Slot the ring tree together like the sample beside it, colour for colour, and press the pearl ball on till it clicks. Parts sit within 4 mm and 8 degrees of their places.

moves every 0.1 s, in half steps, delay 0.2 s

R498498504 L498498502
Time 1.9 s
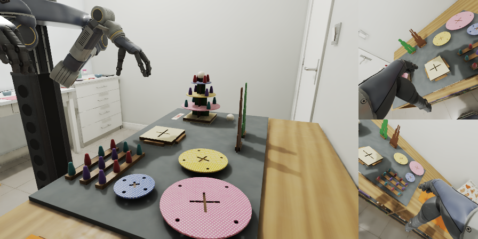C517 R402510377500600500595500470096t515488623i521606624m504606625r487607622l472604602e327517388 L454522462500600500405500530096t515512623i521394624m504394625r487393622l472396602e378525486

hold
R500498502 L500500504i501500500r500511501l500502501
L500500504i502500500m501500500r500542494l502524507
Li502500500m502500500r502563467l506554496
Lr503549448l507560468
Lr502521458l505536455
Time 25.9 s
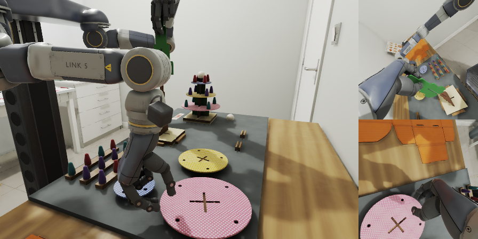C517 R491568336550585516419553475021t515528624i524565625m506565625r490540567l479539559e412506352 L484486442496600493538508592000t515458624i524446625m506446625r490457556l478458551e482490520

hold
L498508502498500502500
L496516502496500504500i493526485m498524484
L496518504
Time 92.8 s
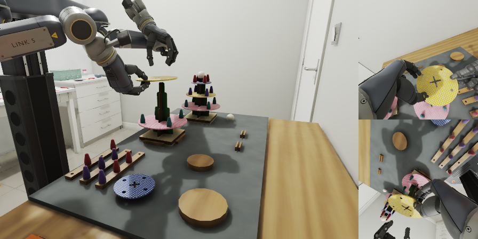C517 R472523418551513585499599486000t516542622i524555624m506555624r490543556l478542551e383508339 L483510442496594466405507531047t515485625i523422626m506423625r490460566l479461560e474489542

R521498540
R510498525
hold
hold
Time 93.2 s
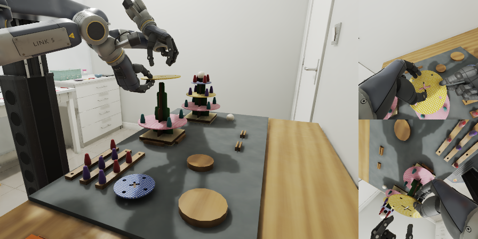C517 R476523428549513586499599486000t516542622i524555624m506555624r490543556l478542551e392507342 L484510443496594466405507531047t515485625i523422626m506423625r490460566l479461560e474489542

hold
R498504500502498502500 L498514500
R500508500502496504500t503523489m500491495 L500530500500500502500
R500510500502496504500 L498536500
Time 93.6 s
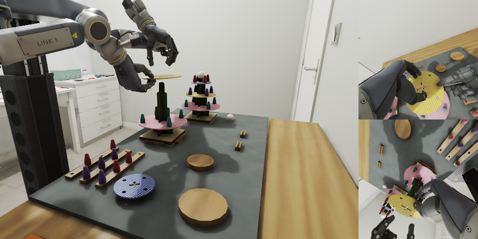C517 R476523429549513586499599486000t516542622i524555624m506555624r490543556l478542551e393507342 L483510443496594466405507531047t515485625i523422626m506423625r490460566l479461560e474489542

R498510500504496502500 L498536500
R498510500504496502500 L496534500
R498510500502496504500 L496532500
R498510500 L498526500
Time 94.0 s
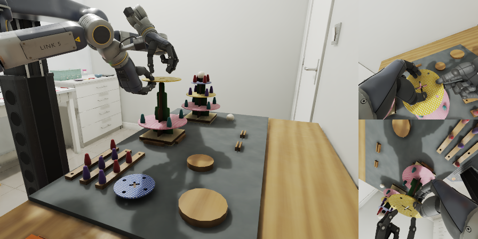C517 R477525429546512588497599488000t517542622i524555624m507555624r490543556l478542551e393509342 L484518442495594466405506531047t515485625i523422626m506423625r490460566l479461560e474494543

R498512500e498500500 L498522502e498506502
R498512500 L498518502
R498512500 L498516502
R498512500 L498514502
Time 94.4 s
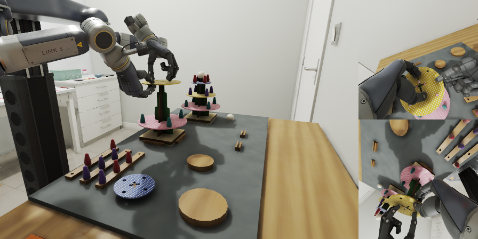C517 R477528429545513589495599488000t517542622i524555624m507555624r490543556l478542551e393510343 L484524442495594466405506531047t515484625i523422626m506423625r490460566l479461560e473497543

R498510500 L498512500m500499500
R498506502 L498508500
Lt499500500
hold
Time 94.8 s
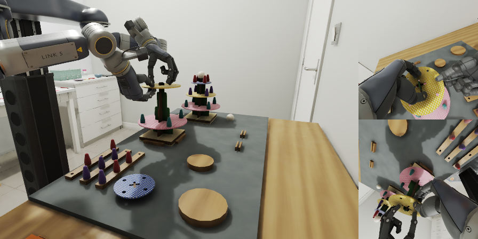C517 R477530429545513589495599488000t517542622i524555624m507555624r490543556l478542551e393511343 L483527442495594466405506531047t516484625i523422626m506422625r490460566l479461560e472499544

hold
R498512500 L498514500t499504500i500497500m500497500
R498528500 L498528500
R500536500 L498536502t499505500m500496500
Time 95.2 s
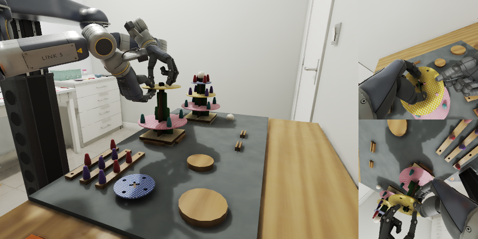C517 R476531429545513589495599488000t517542622i524555624m507555624r490543556l478542551e393511343 L483527442495594466405506531047t515484624i523422626m506422625r490460566l479461560e472499544

R498536500 L498538502
R498532500 L498536500e494516501
R498528500t502518492i498492497m499493497 L498532500
R498518502t501506498i499497499m499498499 L498520500
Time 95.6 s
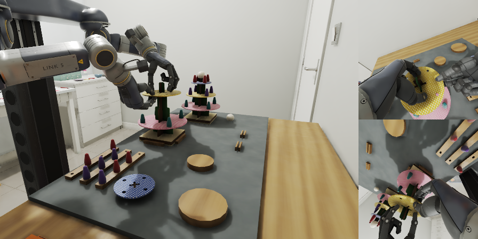C517 R477538429545512589495599488000t517542622i524555624m507555624r490543556l478542551e391516344 L483534442495594466405506531052t515487624i523420626m506419625r490460566l479461560e470504545

Rt500499500i500501500m500501500
Rt500498500i500502500m500502500 Lm500500501
Rt500497500i500503500m501503500 Lt500501500
Rt500497500i500504500m501504500
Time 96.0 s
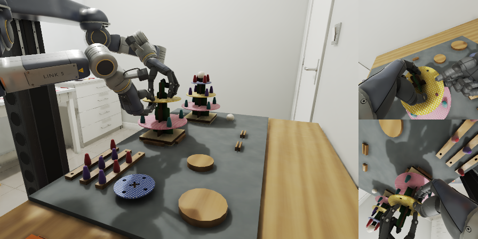C517 R476542428545513589495599488001t517540623i524556625m507556624r490543556l478542551e390518345 L483538442495594466405506531054t514488624i523420626m506418625r490460566l479461560e470506545

Rt499493501i500506501m500505501r500499502l500498504 Lt501500499
Rt499493501m499504501r500498506l500499503
Rt499494501m499503501r500499504l501498505 Lm500501500
R498498500i500502500l501500503 Lt500499501
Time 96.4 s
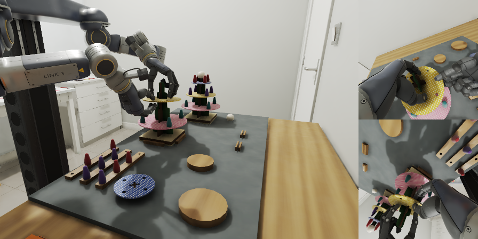C517 R477542429545513589495599488010t516536623i524561625m508561624r490543557l478541552e390518345 L483538442495594466405506531054t514488624i523420626m506419626r490460566l479461560e470506545

R496498498i500501500m499501500r500500502l500500503 Lt500499501
R491498487l500500502e488496495
R484498475r500500502e477496490 Lt500499500m500501499
R479496466r500500502l501500501e469498489
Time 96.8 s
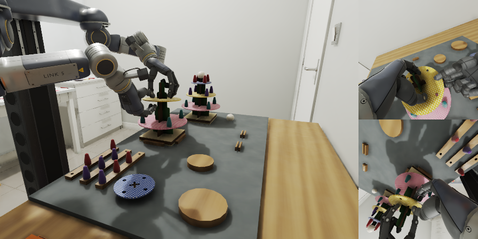C517 R476542428545513589495599488019t515530624i524564625m507564625r490541562l478540557e390518345 L483538442495594466405506531053t515488624i523420626m506419626r490460566l479461560e470506545

R477492464r500500502l501500501 L498502500
R479490466 L498514500
R483490470r500499501l500499501 L498530502
R489494483r500499501 L500532502m500499501
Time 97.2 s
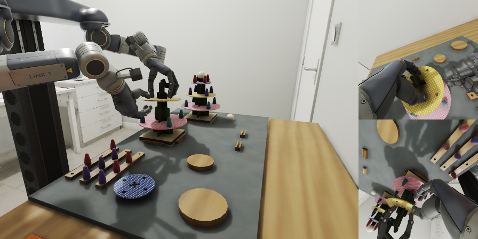C517 R473541422545513589495599488019t515530624i524564625m506564625r490541564l479540558e384517342 L483539442495594466405506531052t515487624i523420626m506420625r490460566l479461560e470506545

L500526500
Rr500500501 L498522500e498506498
L498518502
L498510502
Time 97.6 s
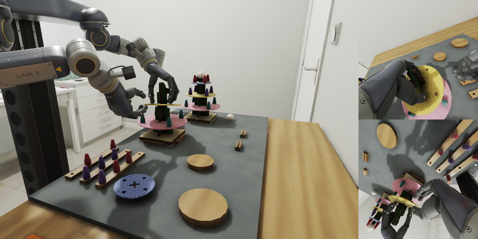C517 R470540417545513589495599488019t515530624i524564625m506564625r490540565l478539559e380518342 L483544442495594466405506531052t515487624i523420626m506420625r490460566l479461560e468510546

hold
Lt498500500
hold
Lt497501501
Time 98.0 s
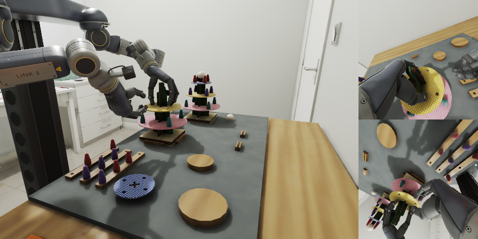C517 R470540418545513589495599488019t515530624i524564625m506564625r490540566l478539559e380518342 L483545442495594466405506531052t517486624i523420626m507420625r490460566l479461560e468510546

hold
R498494496496494502500t500498500i500502500m500502500 L498504500t497501500
R497484492489482507500 L498494500t496501500
R493482485483470511500 L502482504502500498500
R488492481475460514500 L507468513502502498500t499501500
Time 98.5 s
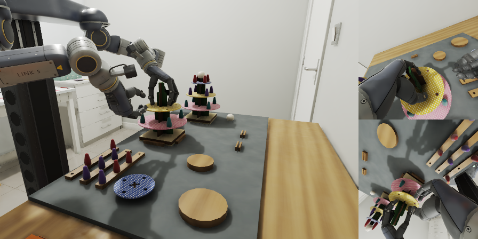C517 R470539417541515590495599486021t515529624i524565625m506565625r490540566l478539559e381517342 L483545442495594466405505531051t516486625i523420626m507420625r490460566l479461560e468510546

R486502477471456513500e558440501 L519460530504506498500t501500500
R486506479471454509500e558444507 L538456552506510499500t502499500
R486510481469454507500e553450511 L553458565508512499500
R487512483467454505500e557452517 L562464570510514497500
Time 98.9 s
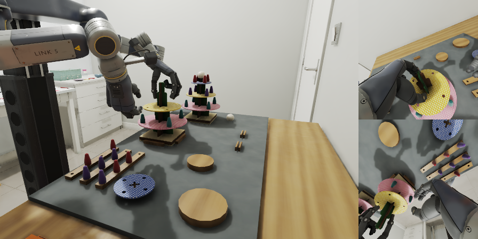C517 R468539413516533593492594468023t515528624i524566625m506566625r490540566l478539559e391506341 L486540445495595469406506533053t513487625i523420626m506419626r490460566l479461560e468506548

R489512485466454503500 L562468574512514497500
R489512485468454499500 L557472577512516497500
R487512487468456497500 L539474580512516495500
R487512487466456493500 L513478581512516495500e454484538
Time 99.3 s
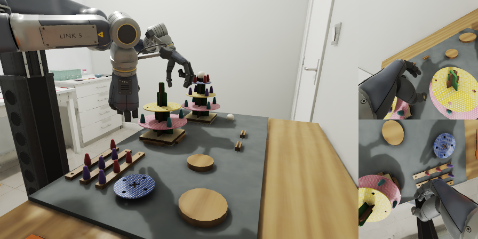C517 R464542408482554582504584445023t515528624i524566625m506566625r490540566l478539559e402495344 L499532460493597477409504542052t515487625i523420626m506419626r490460566l479461560e460497560

R487512489469454491500 L481484581512516495500e440488547
R485514489469454489500 L451488576513516493500e428496548
R485514491471454485500 L428494566512516495500e424502541
R483514490474454482500 L417498559512516495500e416506539
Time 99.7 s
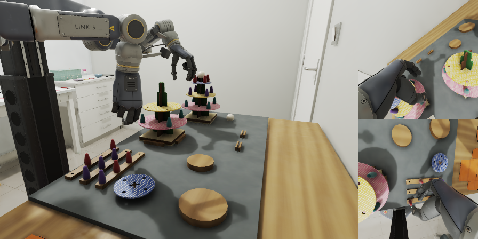C517 R461546404459574553532566432023t515528624i524566625m506566625r490540566l478539559e409488347 L501527481495599487416502554052t515487625i523420626m506419626r490460566l479461560e449494569

R483516488474456480500 L417500557510514495500e409510532
R483518486474456478500 L420502561510514495500e397514527
R481518486478456478500 L435504558508512497500e404520518
R481520488480454476500 L456506548506508499500e427526508
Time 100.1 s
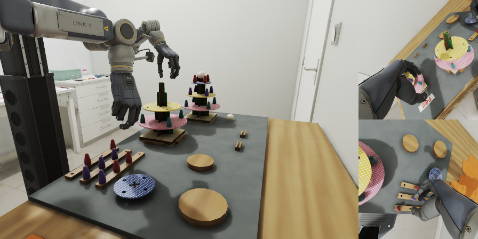C517 R457550400458588521563545437023t515528624i524566625m506566625r490540566l478539559e410484348 L484527495498600496423501563052t515487625i523420626m506419626r490460566l479461560e429495578

R481522488482454472500 L477506532e458522500
R481524486485456471500 L491502513502502500500
R481528486487456471500e458498476 L498500502
R481530488489458471500
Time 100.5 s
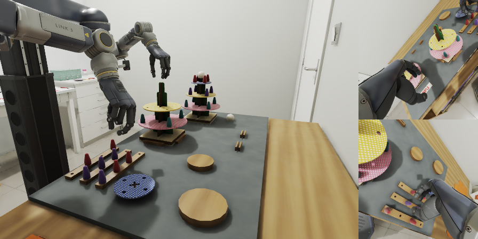C517 R455554397470595497586525455023t515528624i524566625m506566625r490540566l478539559e405481345 L476528504500600500426500567052t515487625i523420626m506419626r490460566l479461560e412500580

R485530493494466477500
R492528497497478486500
R496520500499490492500
R498510500
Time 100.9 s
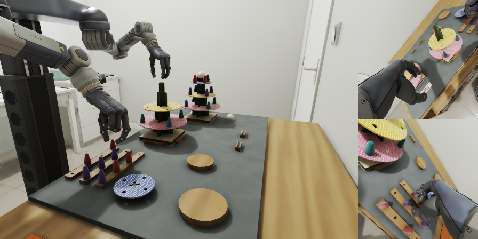C517 R452562394495598483599503484023t515528624i524566625m506566625r490540566l478539559e396483341 L476528504500600500426500568052t515487625i523420626m506419626r490460566l479461560e411500580

hold
hold
hold
R498512500
R498524500500500498500
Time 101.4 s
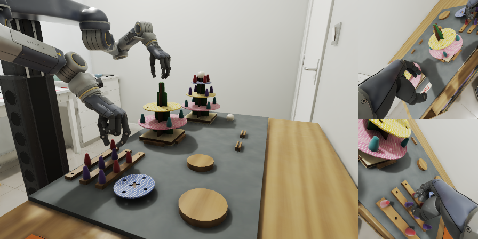C517 R452564394497598483599500486023t515528624i524566625m506566625r490540566l478539559e394485340 L476528504500600500426500568052t515487625i523420626m506419626r490460566l479461560e411500580

R498530500e506518503
R498530500t500504500i500496500m500496500
R498526500t500505500i500495500m500495500
R498518500i500495500m500495500
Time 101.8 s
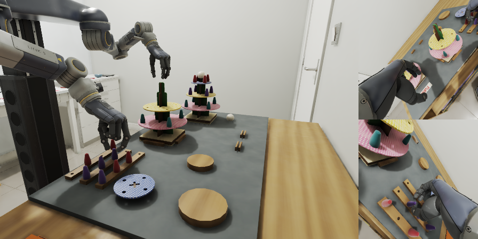C517 R452568394498599483599500486023t515528624i524566625m506566625r490540566l478539559e395488340 L476528504500600500426500568052t515487625i523420626m506419626r490460566l479461560e411500580

Rt500504500i500495500m500495500
R498502500t500504500i500495500m500495500
Rt500499500i500499500m500495500
R498500500t500501500i500498500m500499500
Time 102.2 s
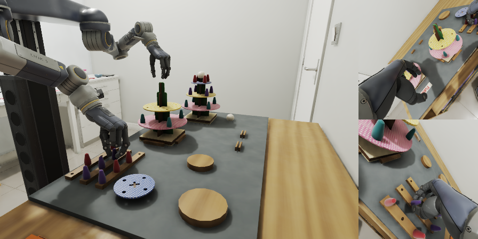C517 R452573394498599483599500486012t515533624i524560626m506560625r490540566l478539559e395491340 L476528504500600500426500568052t515487625i523420626m506419626r490460566l479461560e412500580

Rt500503499i499498499r500500499l501501499
Rr500500498
R498496500l500500498
R498484500498498500500l500500499
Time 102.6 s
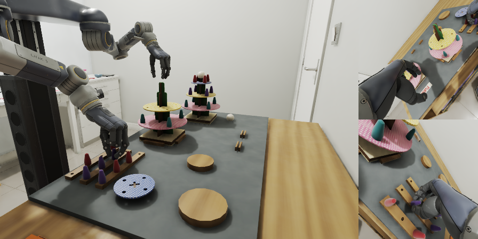C517 R452573394498599483599500486011t515532625i524559626m506558626r490540566l479539559e396491340 L476528504500600500426500568052t515487625i523420626m506419626r490460566l479461560e412500580

R498466504
R498446520500492500500e506460503
R499430538500484500500e513450507
R497424556500478500500e523446514
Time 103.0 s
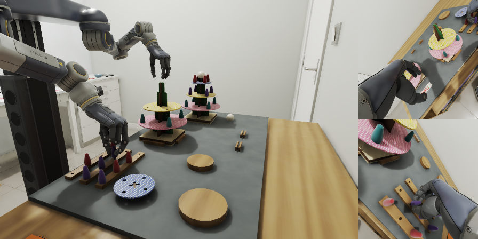C517 R452569394498598482599500487011t515533624i524559626m506558626r490540564l479539558e395489340 L476528504500600500426500568052t515487625i523420626m506419626r490460566l479461560e412500580

R496426566500476500500e529448517
R498428572500474500500e534454523
R499430576500472500500e536458527
R503434579500470500500e537460531
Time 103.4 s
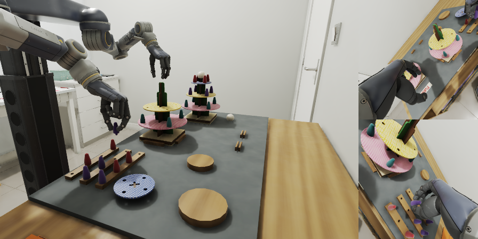C517 R452553405501598482600499502011t515533624i524559626m506558626r490540564l479539558e400478343 L476528504500600500426500568052t515487625i523420626m506419626r490460566l479461560e411500580

R509438579500470500500e539466534
R521444582502470500500e543474538
R533452583502472500500e548484542
R545464580500472500500e552496547
